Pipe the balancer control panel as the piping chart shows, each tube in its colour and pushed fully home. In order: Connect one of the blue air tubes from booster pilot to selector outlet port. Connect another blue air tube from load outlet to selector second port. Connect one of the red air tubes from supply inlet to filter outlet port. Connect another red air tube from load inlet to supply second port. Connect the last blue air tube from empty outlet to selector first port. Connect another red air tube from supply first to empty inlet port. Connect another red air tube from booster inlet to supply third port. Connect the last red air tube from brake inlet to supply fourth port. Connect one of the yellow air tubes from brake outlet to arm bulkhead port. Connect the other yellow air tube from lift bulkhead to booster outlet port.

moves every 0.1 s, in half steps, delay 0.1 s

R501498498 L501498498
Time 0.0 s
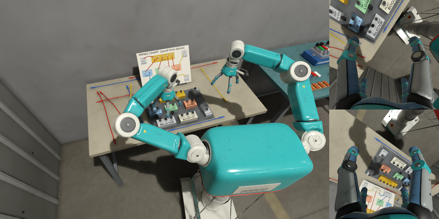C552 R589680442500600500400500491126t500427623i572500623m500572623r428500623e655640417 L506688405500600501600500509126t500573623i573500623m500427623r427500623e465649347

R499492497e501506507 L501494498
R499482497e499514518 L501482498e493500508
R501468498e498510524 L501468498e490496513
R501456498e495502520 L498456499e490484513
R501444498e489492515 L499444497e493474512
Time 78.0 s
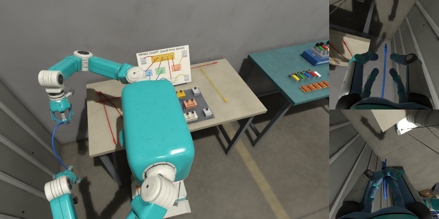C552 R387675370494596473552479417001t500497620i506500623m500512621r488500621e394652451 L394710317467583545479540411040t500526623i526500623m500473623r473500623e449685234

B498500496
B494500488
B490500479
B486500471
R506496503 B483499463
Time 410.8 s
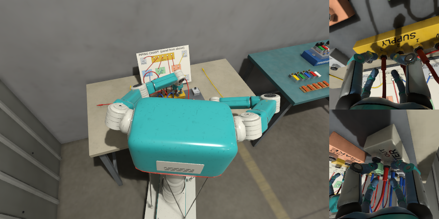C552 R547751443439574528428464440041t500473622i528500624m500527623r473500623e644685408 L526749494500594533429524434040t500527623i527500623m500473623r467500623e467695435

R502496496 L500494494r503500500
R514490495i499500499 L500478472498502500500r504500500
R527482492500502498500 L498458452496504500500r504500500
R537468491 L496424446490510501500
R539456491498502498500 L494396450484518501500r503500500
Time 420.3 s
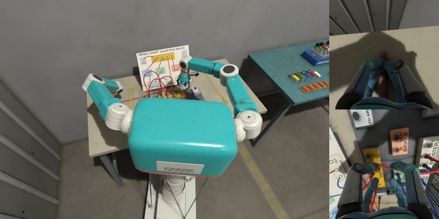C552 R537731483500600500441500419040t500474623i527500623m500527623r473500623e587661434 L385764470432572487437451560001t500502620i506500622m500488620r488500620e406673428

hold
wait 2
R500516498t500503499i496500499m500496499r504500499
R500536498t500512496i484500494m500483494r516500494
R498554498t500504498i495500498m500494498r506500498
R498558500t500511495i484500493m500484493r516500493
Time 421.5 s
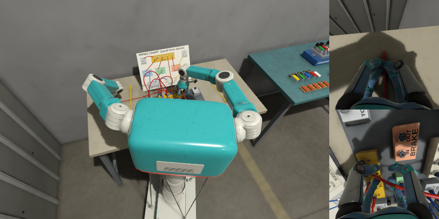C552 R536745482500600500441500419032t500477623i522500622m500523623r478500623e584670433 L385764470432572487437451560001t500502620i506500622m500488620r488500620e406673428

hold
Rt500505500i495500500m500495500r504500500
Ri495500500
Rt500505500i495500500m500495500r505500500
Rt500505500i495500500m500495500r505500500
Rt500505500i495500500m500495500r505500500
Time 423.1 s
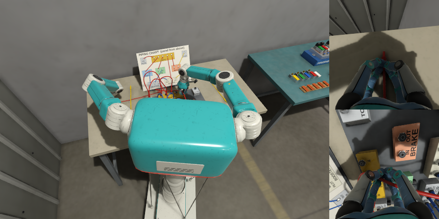C552 R536746482500600500441500419000t500494625i508500625m500507625r492500625e585670433 L385764470432572487437451560001t500502620i506500622m500488620r488500620e406673428

Rt500526481i464500470m500466471r534500472
Rt500530475i459500459m500461460r539500461
Rr538500462
Rm500462462
hold
R498498500
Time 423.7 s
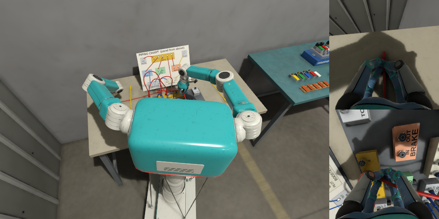C552 R536746482500600500441500419000t500496623i506500624m500505623r494500623e584670433 L385764470432572487437451560001t500502620i506500622m500488620r488500620e406673428

hold
hold
hold
R514488501500508500500
R533478506502516500500
R551468510502522500500e546472505
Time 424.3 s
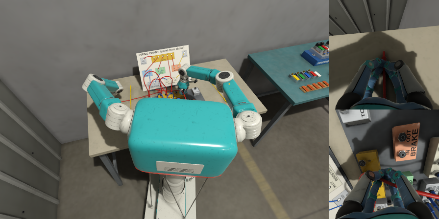C552 R538744483500600500438500422000t500496623i506500624m500505623r494500623e588669434 L385764470432572487437451560001t500502620i506500622m500488620r488500620e406673428

R557464510500526500500e550470502
R559458508500528500500e554468500
R558454502500528500500e554468500
R558450500500528500500e556466496
R558452496498530500500e556468492
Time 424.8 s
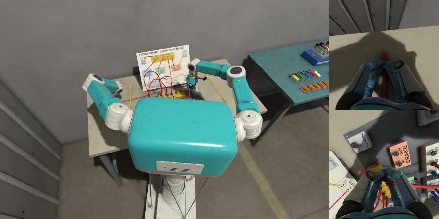C552 R553734485500600501421501439000t500496623i506500624m500505623r494500623e602660434 L385764470432572487437451560001t500502620i506500622m500488620r488500620e407673428

R558452494500530500500e555468488
R559454490500530500500e557468486
R559456486500532500500e559470482
R561464479498534500500e558470478
R564470475500536500500
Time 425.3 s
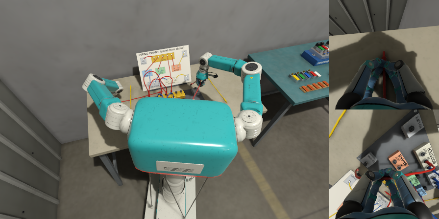C552 R569723482500600501407500464000t500496623i506500624m500505623r494500623e618651429 L385764470432572487437451560001t500502620i506500622m500488620r488500620e407673428

R564476469500536500500
R564480465500536500500
R562484465498534500500
R550488470498528500500
R535490479500518500500
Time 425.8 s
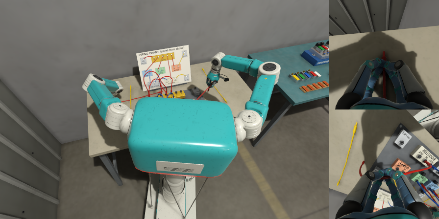C552 R585718473500600500400500496000t500496623i506500624m500505623r494500623e634647421 L385764470432572487437451560001t500502620i506500622m500488620r488500620e407673428

R519492491500510498500
hold
R500496500500500500500
R500498500
hold
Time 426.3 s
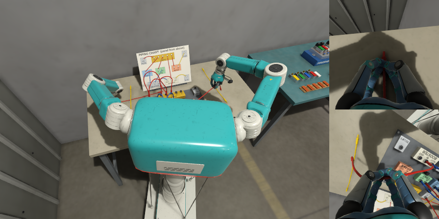C552 R588718471500600500400500502000t500496623i506500624m500505623r494500623e636646419 L385764470432572487437451560001t500502620i506500622m500488620r488500620e407673428

hold
hold
hold
hold
hold
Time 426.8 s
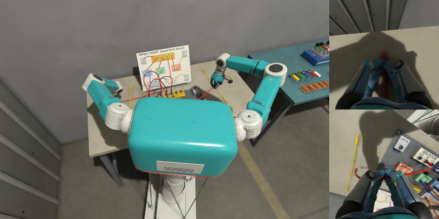C552 R589718472500600500400500502000t500496623i506500624m500505623r494500623e635646419 L385764470432572487437451560001t500502620i506500622m500488620r488500620e407673428

hold
hold
hold
hold
hold
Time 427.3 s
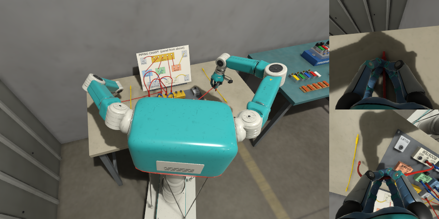C552 R589718472500600500400500502000t500496623i506500624m500505623r494500623e635646419 L385764470432572487437451560001t500502620i506500622m500488620r488500620e407673428

hold
hold
hold
hold
hold
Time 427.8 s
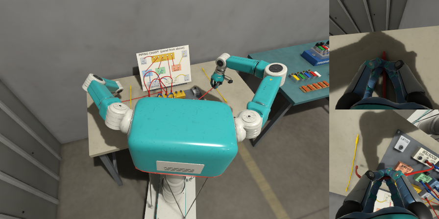C552 R589718472500600500400500502000t500496623i506500624m500505623r494500623e635646419 L385764470432572487437451560001t500502620i506500622m500488620r488500620e407673428

hold
hold
hold
hold
hold
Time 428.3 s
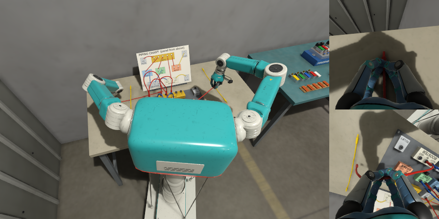C552 R589718472500600500400500502000t500496623i506500624m500505623r494500623e635646419 L385764470432572487437451560001t500502620i506500622m500488620r488500620e407673428

hold
R513500485500510500500
R528504470500522500500
R541510457500530500500e540488465
R550514450500536500500
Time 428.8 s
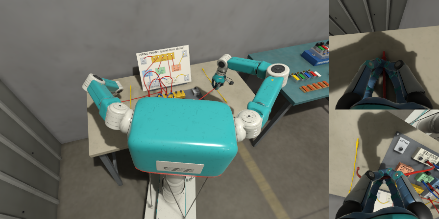C552 R592719468500600500401500513000t500496623i506500624m500505623r494500623e641645415 L385764470432572487437451560001t500502620i506500622m500488620r488500620e407673428

R557522454498536500500
R561532461498532502500
R558544474500526502500
R557550484500520500500
R554554492500514498500
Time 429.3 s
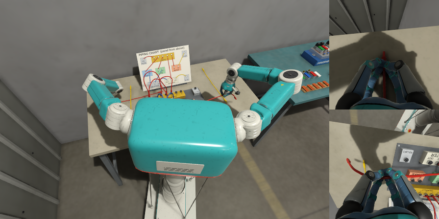C552 R607728458499600500408499540000t500496623i506500624m500505623r494500623e651648406 L385764470432572487437451560001t500502620i506500622m500488620r488500620e407673428

R550558498500512500500
R546562501500510500500
R544564501500508500500e502528502
R538566501500504500500
R532568504500502500500
